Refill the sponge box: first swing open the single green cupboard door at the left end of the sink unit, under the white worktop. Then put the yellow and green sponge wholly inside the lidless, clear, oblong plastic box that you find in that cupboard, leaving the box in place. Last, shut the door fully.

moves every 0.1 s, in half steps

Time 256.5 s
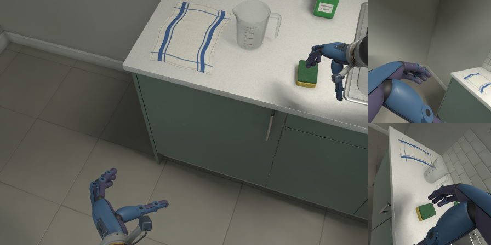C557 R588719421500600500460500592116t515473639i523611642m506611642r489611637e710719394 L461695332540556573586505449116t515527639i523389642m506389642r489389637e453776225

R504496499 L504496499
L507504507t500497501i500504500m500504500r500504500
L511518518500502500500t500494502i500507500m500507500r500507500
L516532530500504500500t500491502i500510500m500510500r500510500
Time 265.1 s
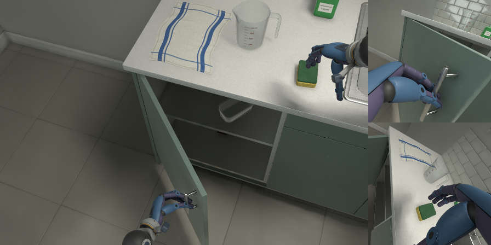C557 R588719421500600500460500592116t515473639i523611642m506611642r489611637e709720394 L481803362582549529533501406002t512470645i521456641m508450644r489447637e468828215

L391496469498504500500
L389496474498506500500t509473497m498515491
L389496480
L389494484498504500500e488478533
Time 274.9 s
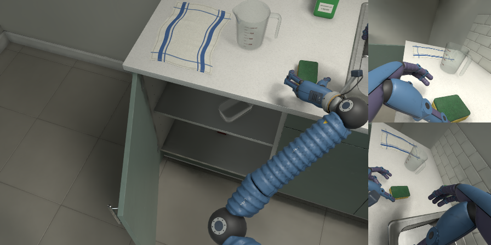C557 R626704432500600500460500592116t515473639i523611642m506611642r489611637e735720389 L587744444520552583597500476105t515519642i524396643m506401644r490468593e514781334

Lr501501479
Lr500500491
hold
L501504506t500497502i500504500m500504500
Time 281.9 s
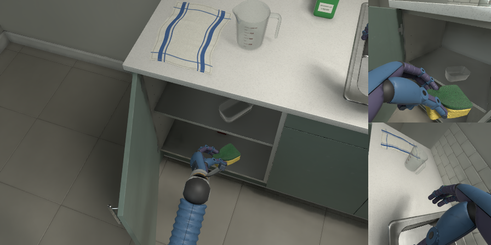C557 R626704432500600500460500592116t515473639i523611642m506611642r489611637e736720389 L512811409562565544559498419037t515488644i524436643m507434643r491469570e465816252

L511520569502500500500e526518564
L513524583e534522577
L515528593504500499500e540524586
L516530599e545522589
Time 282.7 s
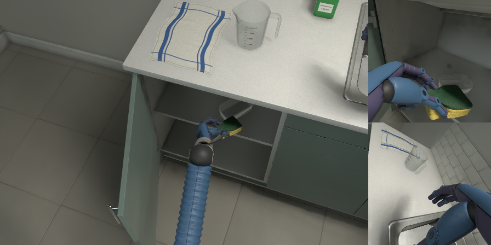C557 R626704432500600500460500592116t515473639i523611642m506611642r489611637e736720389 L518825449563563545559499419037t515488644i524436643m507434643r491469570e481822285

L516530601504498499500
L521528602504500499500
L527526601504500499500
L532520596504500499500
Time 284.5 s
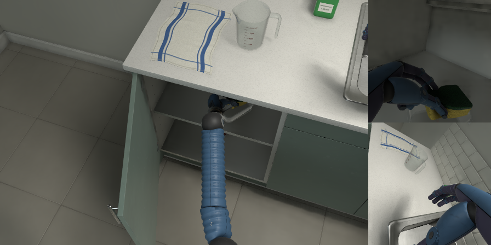C557 R626704432500600500460500592116t515473639i523611642m506611642r489611637e736719389 L531834489566559547556503417037t515488644i524436643m507434643r491469570e511816322

hold
L499496496
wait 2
L502496500497500505500
L505498503494502511500
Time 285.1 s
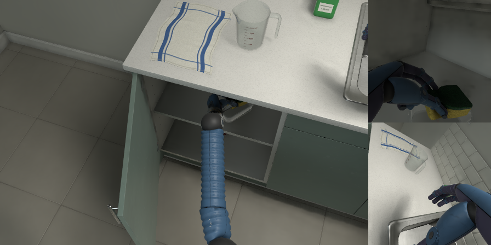C557 R626704432500600500460500592116t515473639i523611642m506611642r489611637e736719389 L531834489565560546556503417037t515488644i524436643m507434643r491469570e511816322

L507500505491502516500
L507504505489502518500
L507506505488500521500
L509504504488500523500
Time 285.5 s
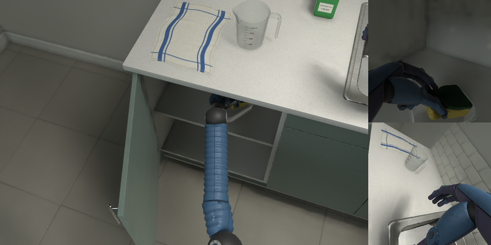C557 R626704432500600500460500592116t515473639i523611642m506611642r489611637e736719389 L532837491557571540555503416037t515488644i524436643m507434643r491469570e513811326

L509504502486498523500
L509506502488498521500
L509502502489500518500
L508504501491500516500
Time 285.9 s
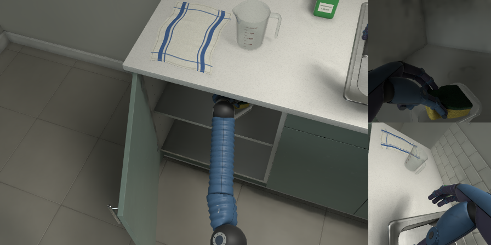C557 R626704432500600500460500592116t515473639i523611642m506611642r489611637e736719389 L533839491546582534555504416037t515488644i524436643m507434643r491469570e516806330

L504500501492500514500
L504500499494500509500
L502498498497500505500
hold
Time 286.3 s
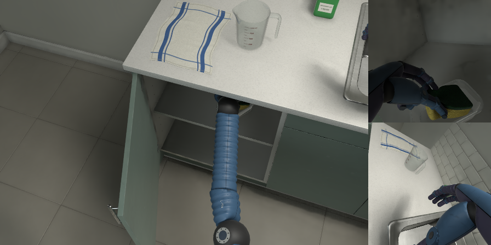C557 R626704432500600500460500592116t515473639i523611642m506611642r489611637e736719389 L533840492540587530554504416037t515488644i524436643m507434643r491469570e518803332

hold
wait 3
L502496498
L504496497
hold
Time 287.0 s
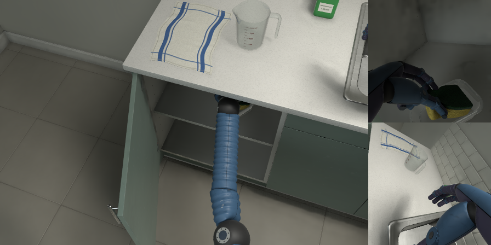C557 R626704432500600500460500592116t515473639i523611642m506611642r489611637e736719389 L534840492539587530554504416037t515488644i524436643m507434643r491469570e518803332

hold
hold
Lt500498500i500501500m500502499
Lt500505499i500491500m500493499
Lt500513498i500482500m500484499r500500501
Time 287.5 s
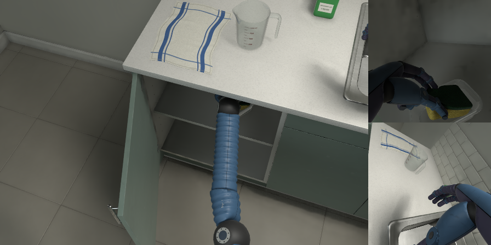C557 R626704432500600500460500592116t515473639i523611642m506611642r489611637e736719389 L534840492540587530554504416047t515491644i524430643m507428643r491469570e518803332

Lt500514498i500481499m499483499
Lt500512498i499486499m499487499
Lt500508498i500494499m499492499
Lt500503500i500499500m500499500
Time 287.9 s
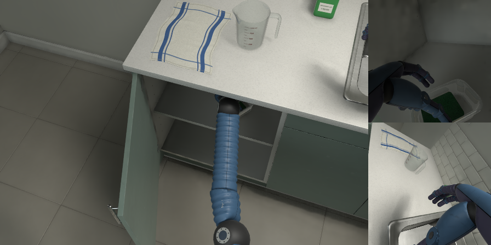C557 R626704432500600500460500592116t515473639i523611642m506611642r489611637e736719389 L534840492540587530554504416078t515505642i524413642m506411642r491469571e518803332

Lt499500500
L500494498502500498500t500498500m500503500
L498492498503500495500
L497492496506500491500m500501500
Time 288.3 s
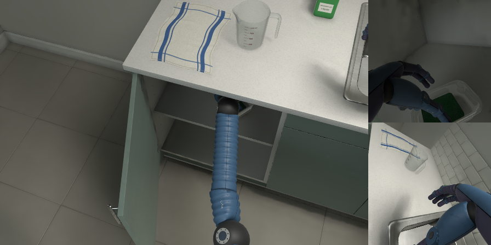C557 R626704432500600500460500592116t515473639i523611642m506611642r489611637e736719389 L534840492541585531555504416074t515502642i524414642m506414642r491469571e518804332

L497490494508500486500e497512494
L497490494511500482500e497516492
L495486497512500479500e498522490
L492480487514502477500e491530483
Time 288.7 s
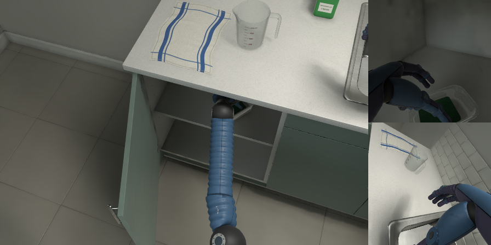C557 R626704432500600500460500592116t515473639i523611642m506611642r489611637e735719389 L534837492552577538555504416073t515502642i524414642m506414642r491469571e515807329

L487474472516502475500e476536470
L475464452513500481500
L467450431506500491500
L462448415
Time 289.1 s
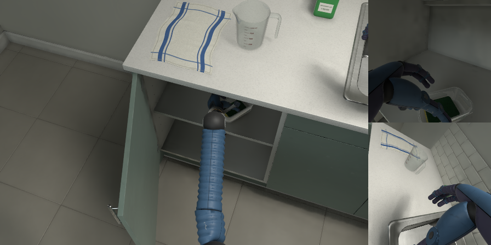C557 R626704432500600500460500592116t515473639i523611642m506611642r489611637e736719389 L529829481560568543555504417073t515502642i524414642m506414642r491469571e505813318

L461446412
L461448412
L461446412
L459446412e441496434
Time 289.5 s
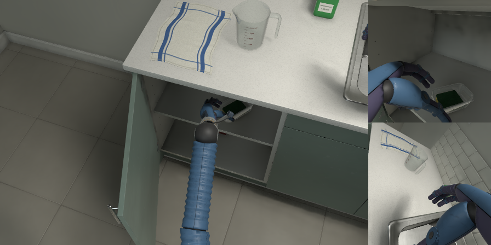C557 R626704432500600500460500592116t515473639i523611642m506611642r489611637e736720389 L521819463560568543555504417073t515502642i524414642m506414642r491469571e490815303

L459446412e443490433
L455446413500498498500e447490432
L452446415499494496500e453492433
L446448418499492496500e455492433
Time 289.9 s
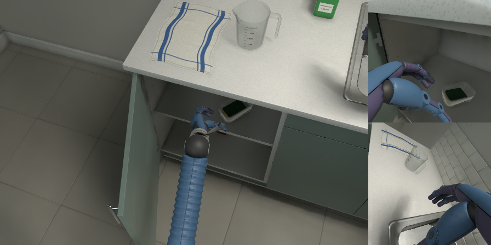C557 R626704432500600500460500592116t515473639i523611642m506611642r489611637e736720389 L511808445559567545558503419073t515502642i524414642m506414642r491469571e478813287

L445450421501490496500e459490432
L443448421501488496500e461488432
L445446423502488498500e463486434
L445450421502488498500e465486433
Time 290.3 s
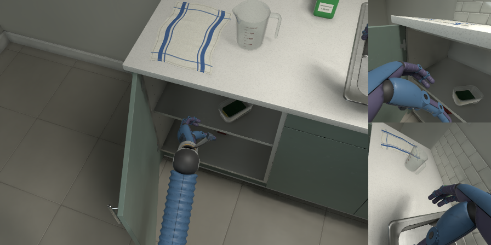C557 R626704432500600500460500592116t515473639i523611642m506611642r489611637e736720389 L499798429556565551565503424073t515502642i524414642m506414642r491469571e469810272

L445450423501488496500e469484432
L445448425501488496500
L450450426499488496500
L453456431499490496500
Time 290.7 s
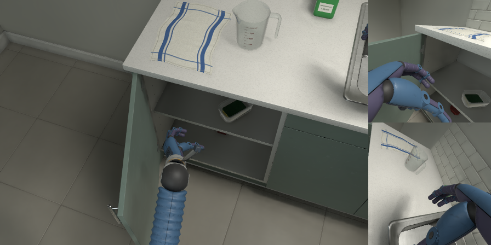C557 R626704432500600500460500592116t515473639i523611642m506611642r489611637e736719389 L488789414553563556572501431073t515502642i524414642m506414642r491469571e462806256

L459460441500490498500
L467466451502492498500
L474472460502494498500
L482478471500496498500
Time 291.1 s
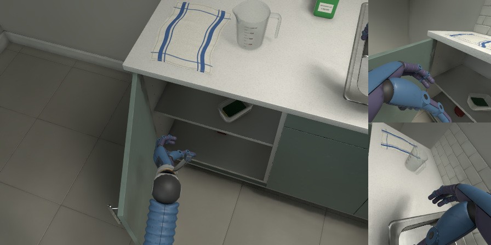C557 R626704432500600500460500592116t515473639i523611642m506611642r489611637e736720389 L480783404551562560576500435073t515502642i524414642m506414642r491469571e459803246

hold
L499494496
hold
hold
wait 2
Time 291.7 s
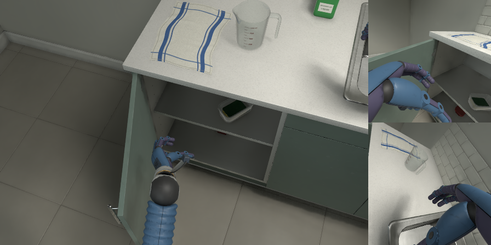C557 R626704432500600500460500592116t515473639i523611642m506611642r489611637e735720389 L480782403551562560576500435073t515502642i524414642m506414642r491469571e459802244

L504496501e501500506
Le501500506
hold
hold
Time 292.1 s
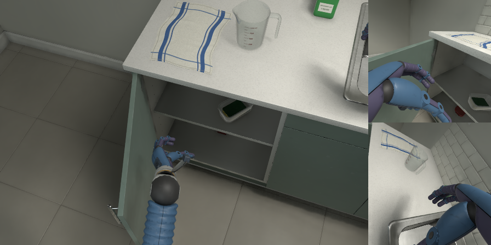C557 R626704432500600500460500592116t515473639i523611642m506611642r489611637e736720389 L480782403551562560576500435073t515502642i524414642m506414642r491469571e459801244

L488486492500502500500t500497501i500504500m500504500
L471474485502504500500t500493501i500507500m500507500
L453464476502506500500t500490502i500510500m500510500
L444460470502508500500t500490501i500510500m500506500
